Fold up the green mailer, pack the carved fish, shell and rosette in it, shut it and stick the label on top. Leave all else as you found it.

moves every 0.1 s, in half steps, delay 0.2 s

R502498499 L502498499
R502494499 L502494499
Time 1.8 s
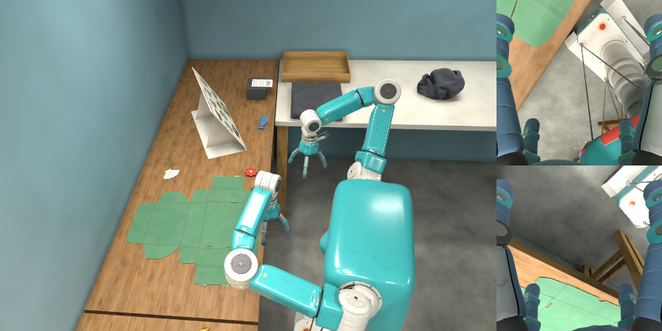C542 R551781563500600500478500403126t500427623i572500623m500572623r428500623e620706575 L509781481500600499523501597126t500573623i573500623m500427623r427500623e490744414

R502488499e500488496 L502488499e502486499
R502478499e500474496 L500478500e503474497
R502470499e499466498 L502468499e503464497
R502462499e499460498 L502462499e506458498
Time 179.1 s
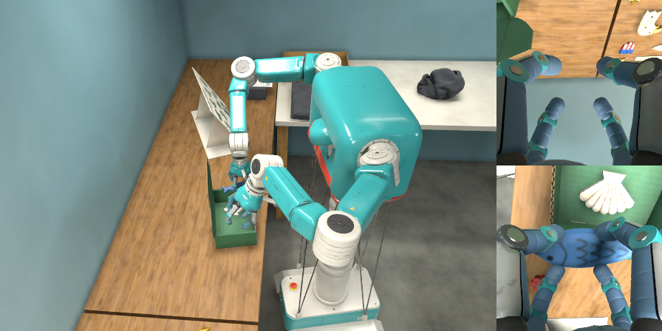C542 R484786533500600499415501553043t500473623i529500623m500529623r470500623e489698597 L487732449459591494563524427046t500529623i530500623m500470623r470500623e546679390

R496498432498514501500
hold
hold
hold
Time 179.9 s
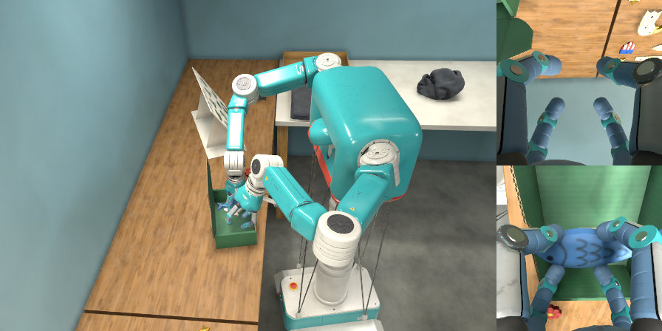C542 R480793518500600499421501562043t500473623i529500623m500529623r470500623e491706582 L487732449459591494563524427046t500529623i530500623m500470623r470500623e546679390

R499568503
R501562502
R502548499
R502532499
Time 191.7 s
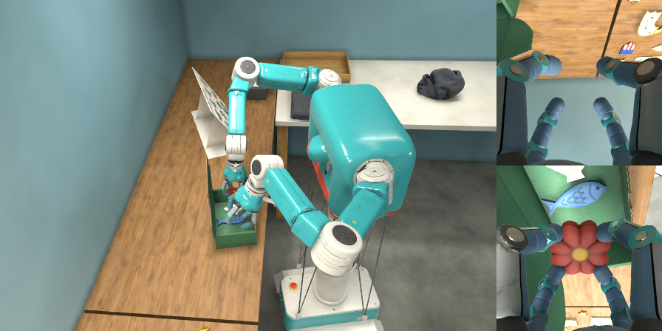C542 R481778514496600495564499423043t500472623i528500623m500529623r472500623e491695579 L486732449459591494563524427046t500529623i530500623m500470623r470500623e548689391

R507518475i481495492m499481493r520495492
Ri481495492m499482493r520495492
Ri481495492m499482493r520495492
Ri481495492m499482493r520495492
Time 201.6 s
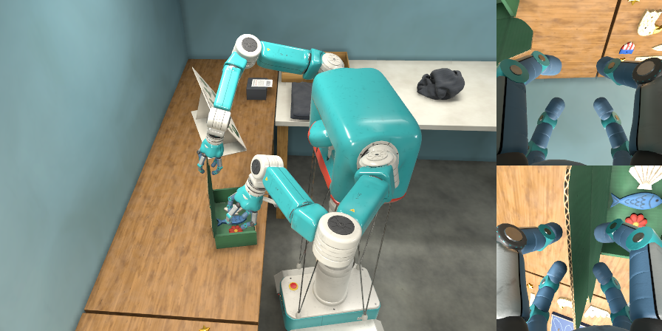C542 R457748523474597496576518437041t500472623i525500624m500527623r475500624e493668588 L487732449459591494563524427046t500529623i530500623m500470623r470500623e547680390

Rt500504500i494500499m500495500r506500499
R503496501t500504500i494500500m500495500r506500500
Rt500504500m500495500
Rt500504500i495500500m500495500r505500500
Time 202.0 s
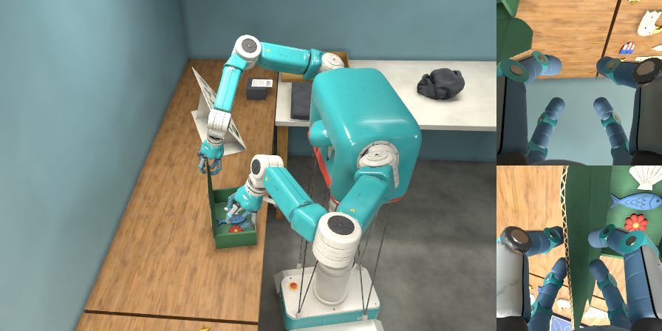C542 R457748523474597496576518437031t500477623i519500623m500522623r482500623e493668588 L487732449459591494563524427046t500529623i530500623m500470623r470500623e547680390

Rt500504500i495500500m500495500r505500500
Rt500504500i495500500m500495500r506500500
Rt500504500i495500500m500495500r506500500
Rt500504501i494500500m500495500r506500500
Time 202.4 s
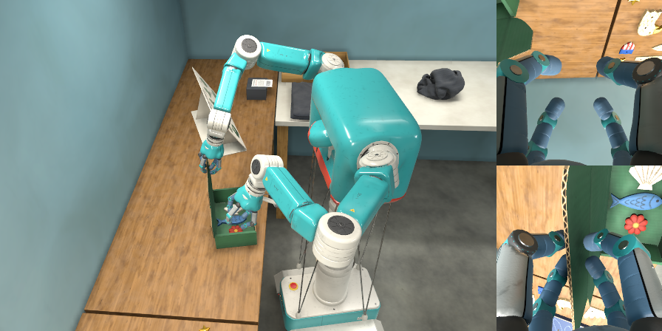C542 R457748523474597496576518437021t500482623i513500623m500516623r487500624e493668588 L487732449459591494563524427046t500529623i530500623m500470623r470500623e547680390

Rt500504500i494500499m500494499r506500499
Rt500505500i499500499m500494500r502500499
Rt500506500m500495500r501500499
Rt500505500m500500499
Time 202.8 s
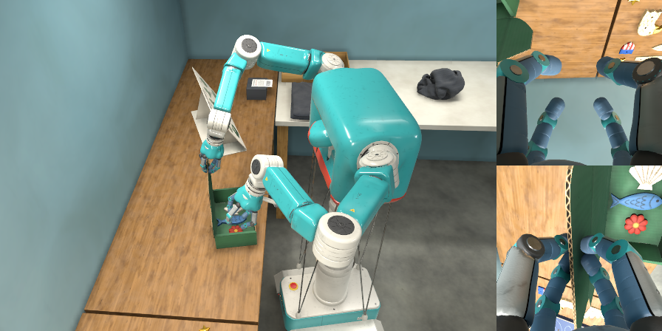C542 R457748523474597496576518437010t500487623i510500624m500511623r490500624e493668588 L487732449459591494563524427046t500529623i530500623m500470623r470500623e547680390

Rt500501499i497500499m500497498r504500498
R500504500499500513500t500510493i483500490m500482489r519500489e505486491
R497510499497500529500t500519486i471500479m500470478r531500477
R498514501497500534500t500525481i465500469m500464468r537500466
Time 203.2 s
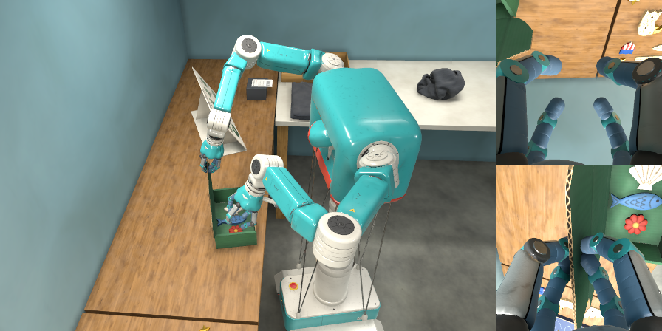C542 R457749523470595496575521437006t500490623i509500623m500509623r491500624e493667587 L486732449459591494563524427046t500529623i530500623m500470623r470500623e547680390

R498518501497500534500r536500467
R496522502496500536500t500523482
R496522502496500536500t500522483
R498522501498500536500r534500469
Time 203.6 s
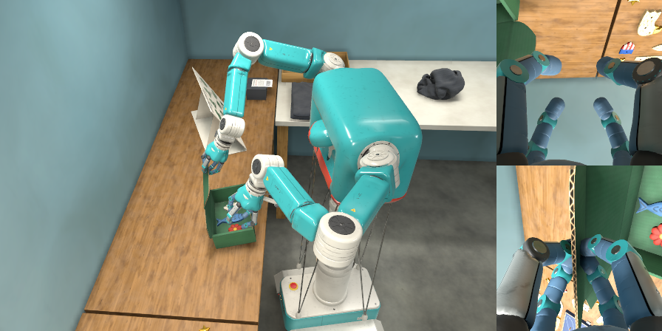C542 R455751522447584493567537436002t500492621i507500622m500508622r493500623e494664584 L487732449459591494563524427046t500529623i530500623m500470623r470500623e547680390

R500522500498500536500
R501524502495500535500
R501524502495500535500
R501524502498500536500
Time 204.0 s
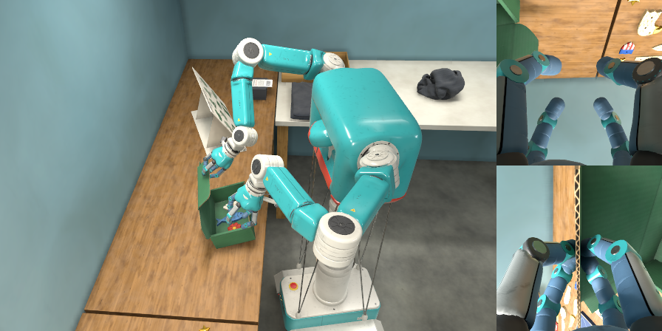C542 R454755522426567491555552435001t500493621i507500622m500507622r493500623e494669580 L487732449459591494563524427046t500529623i530500623m500470623r470500623e547680390

R503524501498500536500e498546464
R503526501497500534500e501550461
R503526501497500534500
R503526501497500534500
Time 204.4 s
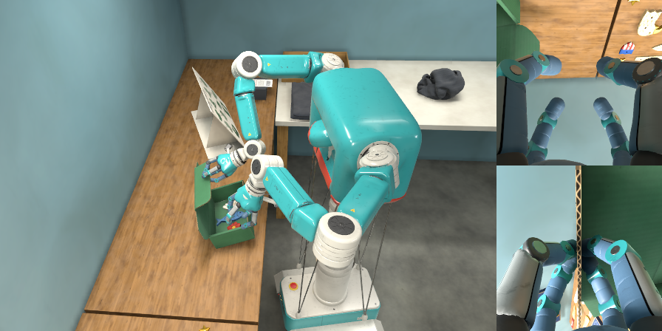C542 R454758522411544489540563433001t500493621i507500622m500507622r493500623e493678573 L487732449459591494563524427046t500529623i530500623m500470623r470500623e547680390

R503524501497500534500
R503524501497502534500
R503524501497502534500
R503524501499500533500
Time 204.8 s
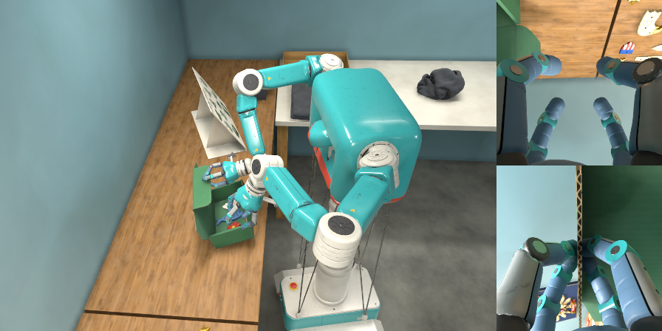C542 R453762522402519489521568430001t500493621i507500622m500507622r493500623e494691566 L487732449459591494563524427046t500529623i530500623m500470623r470500623e547680390

R503524501498500531500t500521485i467501470r535501468
R503516501499500518500
hold
Rt500520485i467501470r535501468
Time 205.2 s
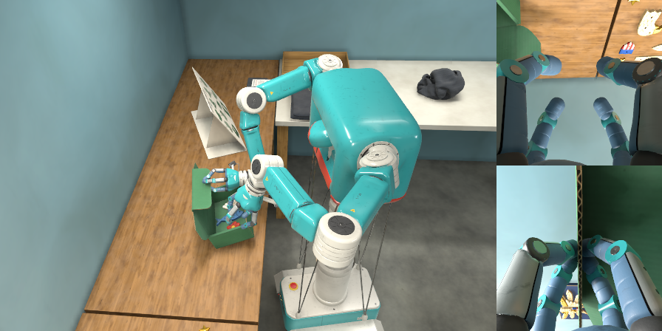C542 R453765522401497488506570429001t500493621i507500622m500507622r492500623e497703562 L487732449459591494563524427046t500529623i530500623m500470623r470500623e547680390

Ri467501470r535501468
Rt500516489i473501479m500473479r529501478
R510494502504502483500t500506497i490501494m500490494r511501494
R516482502505500470500t500499500i501500500m500501500r499500500
R519474503505500465500t500498500i502500500m500502500r498500500
R517472504505500465500t500497499i503500499m500503499r497500499
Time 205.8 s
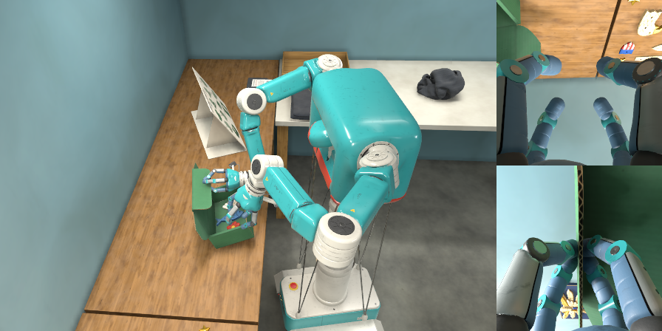C542 R454764522401504489511570429003t500492622i508500623m500508623r492500623e495697564 L487732449459591494563524427046t500529623i530500623m500470623r470500623e547680390

R516474502505500465500t500497499i504500499m500503499r496500499
R516476502503500466500t500486501i515500500m500514500r485500500
R516474502503500471500t500475501i522500501m500522501r474500499
R520472502504500474500t500476501i521500501m500521501r476500500
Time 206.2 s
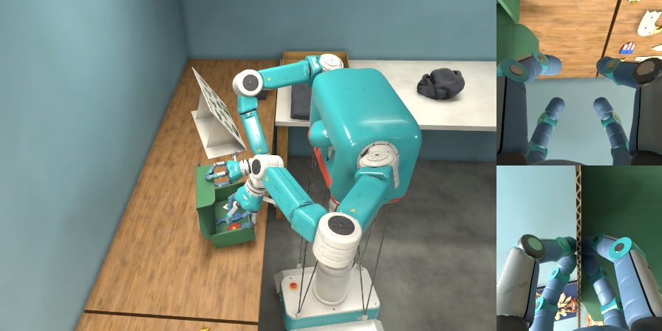C542 R457760523405530489530567432011t500487621i511500622m500511622r488500622e493684571 L487732449459591494563524427046t500529623i530500623m500470623r470500623e547680390

R529472503503500481500t500488500r487500500
R536474504502500488500t500498500
R541474505
R541476505i501500500r501500500
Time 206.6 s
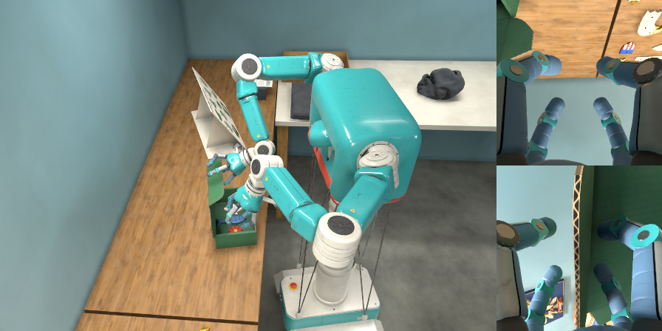C542 R463755523412546489541562433055t500464623i533500623m500533623r465500623e493675575 L487732449459591494563524427046t500529623i530500623m500470623r470500623e547680390

R527484502
hold
hold
hold
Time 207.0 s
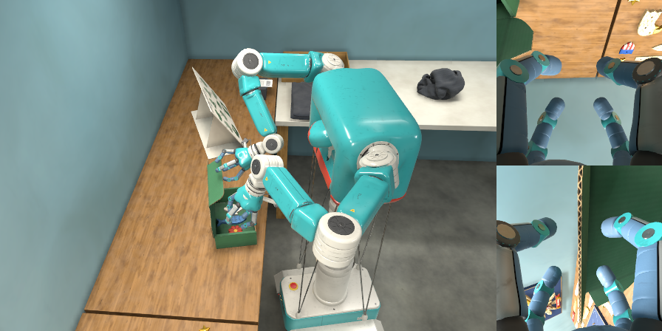C542 R470751524413547489542562434056t500465623i534500623m500534623r466500623e494673575 L487732449459591494563524427046t500529623i530500623m500470623r470500623e547680390

hold
hold
hold
R502496499
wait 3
Re494512511
R502498499e483540533
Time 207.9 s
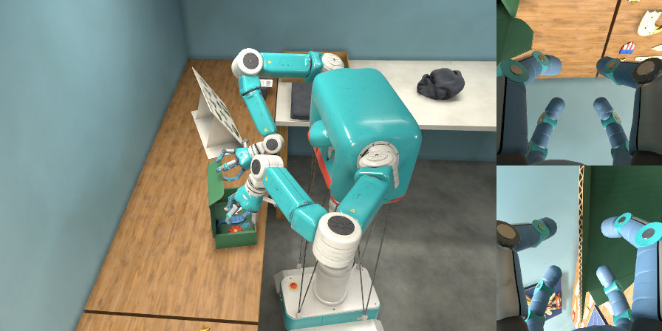C542 R469751524413547489542562434056t500465623i534500623m500534623r466500623e494673575 L487732449459591494563524427046t500529623i530500623m500470623r470500623e547680390

R503500501e479564548
Re482572551
R503498501500500500500e488576548
Re493576546
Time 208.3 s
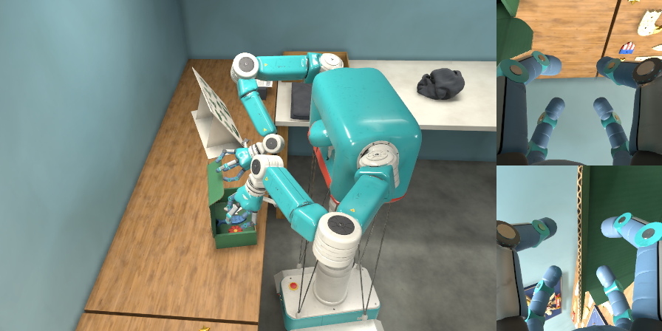C542 R470751524413547489542562433056t500465623i534500623m500534623r466500623e490685583 L486732449459591494563524427046t500529623i530500623m500470623r470500623e547680390

R503498501e499580544
Re505580537
Re509578533
R502498499e514578529
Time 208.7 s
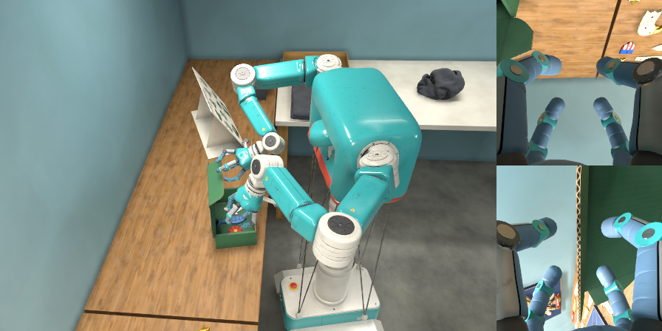C542 R470751524413548489542562433056t500465623i534500623m500534623r466500623e490702593 L487732449459591494563524426046t500529623i530500623m500470623r470500623e547680390

Re519580525
R504498498500500500500e521574519
Re515546511
R503498501
